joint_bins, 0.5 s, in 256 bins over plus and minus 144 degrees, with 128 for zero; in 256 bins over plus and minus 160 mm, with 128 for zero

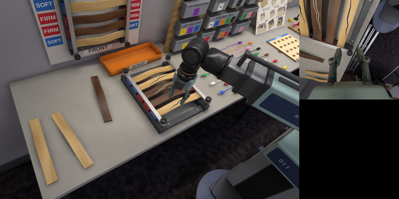R joints 63 94 34 34 0 -93 95, 292 -469 933, 0 0 -100, -38 92 0, 44. Torso joints 638. Base. Camera 726 -148 1517, -43 -47 -77, -84 53 14

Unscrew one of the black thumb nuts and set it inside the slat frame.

124 126 129 129 128 130 162 116 128 128 128 128
